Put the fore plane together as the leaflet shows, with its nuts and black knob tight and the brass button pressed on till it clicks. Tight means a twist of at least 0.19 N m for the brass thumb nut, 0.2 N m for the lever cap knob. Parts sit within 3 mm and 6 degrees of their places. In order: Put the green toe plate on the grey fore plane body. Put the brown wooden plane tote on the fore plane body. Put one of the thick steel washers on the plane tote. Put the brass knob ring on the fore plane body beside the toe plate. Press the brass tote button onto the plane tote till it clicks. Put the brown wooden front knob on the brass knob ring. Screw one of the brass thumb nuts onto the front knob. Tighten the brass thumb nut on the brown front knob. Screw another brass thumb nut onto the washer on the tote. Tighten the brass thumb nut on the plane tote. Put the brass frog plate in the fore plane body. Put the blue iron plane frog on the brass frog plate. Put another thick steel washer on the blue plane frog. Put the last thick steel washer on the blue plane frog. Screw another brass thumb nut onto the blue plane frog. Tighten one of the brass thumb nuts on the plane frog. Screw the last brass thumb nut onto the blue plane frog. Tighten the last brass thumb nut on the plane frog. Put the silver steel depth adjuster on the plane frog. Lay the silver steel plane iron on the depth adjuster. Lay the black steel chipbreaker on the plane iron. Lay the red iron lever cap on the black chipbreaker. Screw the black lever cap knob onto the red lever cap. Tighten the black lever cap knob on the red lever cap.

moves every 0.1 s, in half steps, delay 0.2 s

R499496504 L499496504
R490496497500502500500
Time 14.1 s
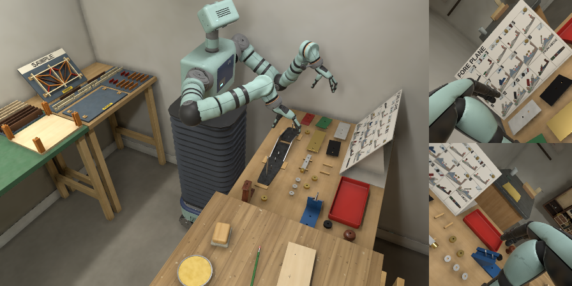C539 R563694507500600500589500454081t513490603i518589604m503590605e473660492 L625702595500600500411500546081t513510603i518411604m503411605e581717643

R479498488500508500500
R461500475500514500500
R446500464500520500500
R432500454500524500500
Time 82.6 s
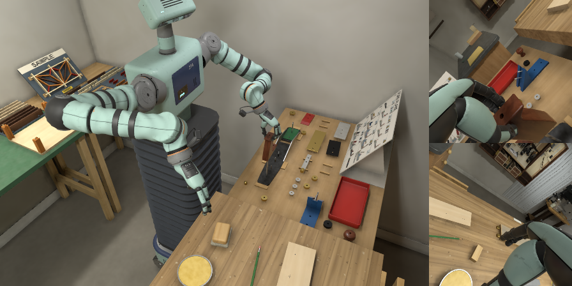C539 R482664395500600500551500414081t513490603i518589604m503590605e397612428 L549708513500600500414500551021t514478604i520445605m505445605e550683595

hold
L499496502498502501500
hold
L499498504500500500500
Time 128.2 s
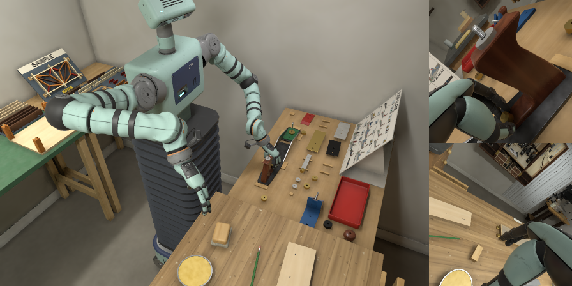C539 R482664395500600500551500414081t513490603i518589604m503590605e397612428 L556760526500600500414500552021t513477604i520443605m505443605e536697611

Li500500501
Li500502500m501502500
hold
hold
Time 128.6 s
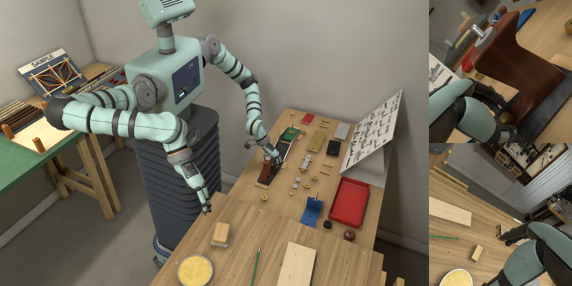C539 R483664395500600500551500414081t513490603i518589604m503590605e397612428 L556761526500600500414500552023t513478604i520442605m505442605e536697611

L499482504
L502466507t500504500i500497500m500496500
L514454518t500509500i500491500m500491500
L524446532t500514500i500486500m500486500e522466533
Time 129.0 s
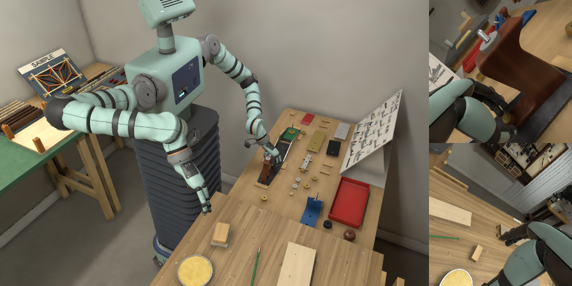C539 R482664395500600500551500414081t513490603i518589604m503590605e397612428 L557757527500600500414500551024t512479604i520442605m506443605e537696612

L538436548t500513500i500487500m500488500e528450547
L549428562i500492500e529438560
L557422570e527426566
L560418573e523414567
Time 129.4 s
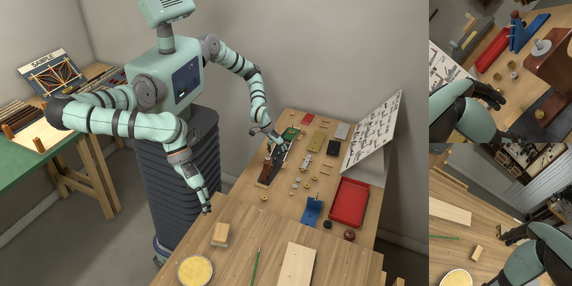C539 R483664395500600500551500414081t513490603i518589604m503590605e397612428 L566742538500600500414500552052t512493604i520428605m506428605e542686622

L557420570
L552426565
L545436554
L537446546
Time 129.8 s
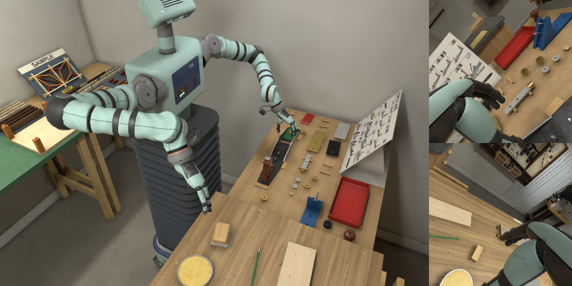C539 R483664395500600500551500414081t513490603i518589604m503590605e397612428 L578725553500600500414500552054t512494604i520428605m506428605e545667636

L531456538
L525464530
L516474523
L508482515
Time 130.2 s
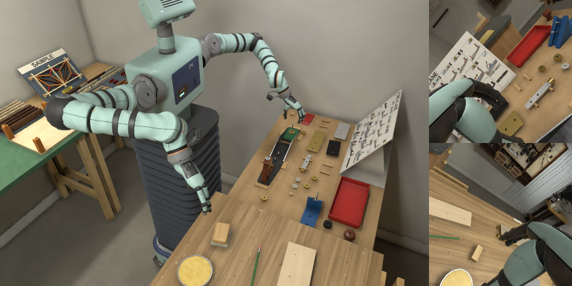C539 R483664395500600500551500414081t513490603i518589604m503590605e397612428 L584717560500600500414500552054t512494604i520428605m506428605e544656642

L504490507
hold
hold
hold
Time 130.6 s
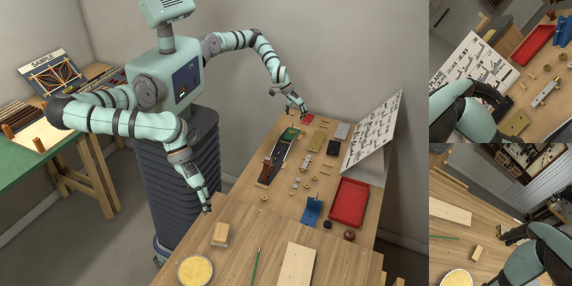C539 R483664395500600500551500414081t513490603i518589604m503590605e397612428 L586715562500600500414500551054t512494604i520428605m506428605e544654643

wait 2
B500499495
B501498487
B502497478
B503495469
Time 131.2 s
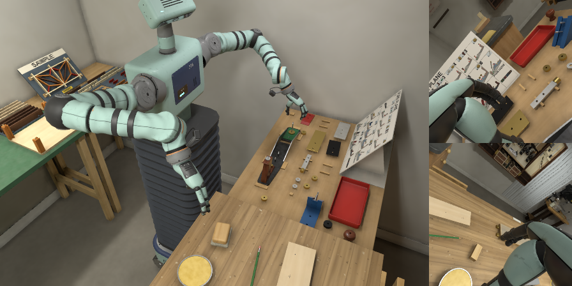C539 R478663394500600500549500413081t513490603i518589604m503590605e395612429 L586716558500600500416500554054t512494604i520428605m506428605e545654641

B503494460
B503493452
B504492445
B505491439
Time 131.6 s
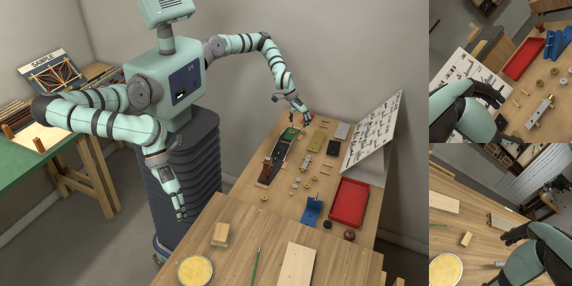C539 R462664389500600500539500408081t513490603i518589604m503590605e381612434 L587716540499600500422500563054t512494604i520428605m506428605e556654626

B505490433
B505489428
B505488425
B505488423
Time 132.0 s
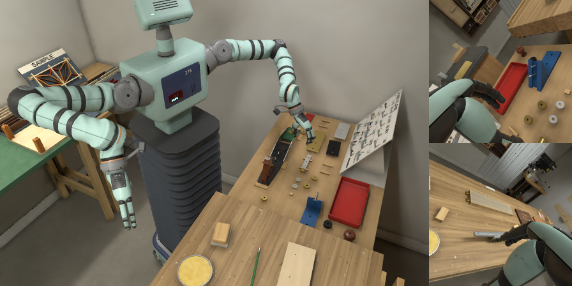C539 R429663386500600500520500402081t513490603i518589604m503590605e359612446 L582716508499600500437500577054t512494604i520428605m506428605e570654599

B506488421
B506488421
B505488421
B505488422
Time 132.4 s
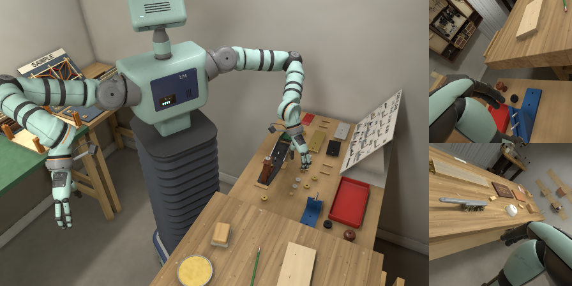C539 R391664390501600500496500400081t513490603i518589604m503590605e337612465 L569715472500600500457500590054t512494604i520428605m506428605e579654564

L499496504 B506488426
B505489431
B504490435
B504491441
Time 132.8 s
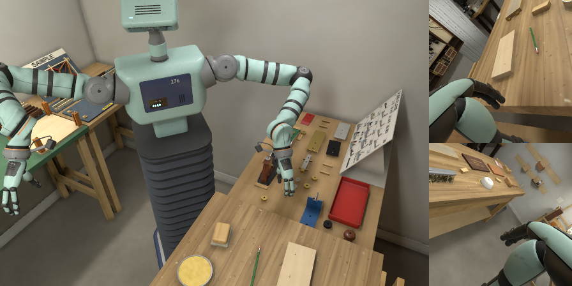C539 R356664403501600500473500404081t513490603i518589604m503590605e321612489 L548715442500600500479500598054t512494604i520428605m506428605e579654529

B504492447
B504494455
B503495463
B502496471
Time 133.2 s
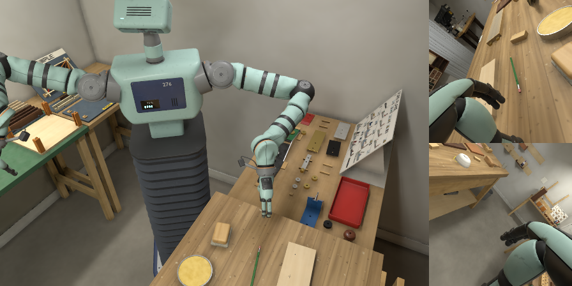C539 R333664417501600500457500410081t513490603i518589604m503590605e314612507 L529715424500600500495500600054t512494604i520428605m506428605e574654504

B501497480
B501498490
hold
hold
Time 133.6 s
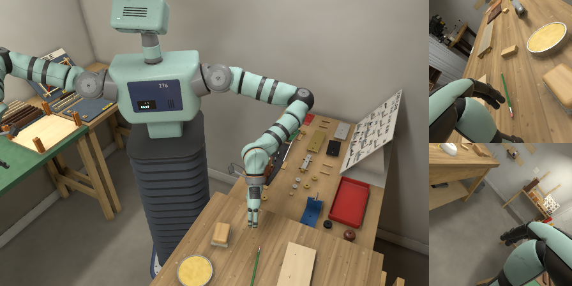C539 R325664424501600500451500413081t513490603i518589604m503590605e311612515 L521715418500600500502500600054t512494604i520428605m506428605e571654495

hold
L516496502500496500500
L534496505500490500500
L554498507500484500500
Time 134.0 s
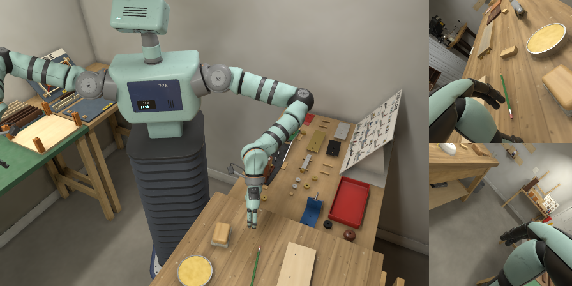C539 R326664423500600500451500413081t513490603i518589604m503590605e311612514 L523715418500600500500500600054t512494604i520428605m506428605e571653495

L574500509500478500500
L597506509500472500500
L613512511500468500500
L621516512500466500500
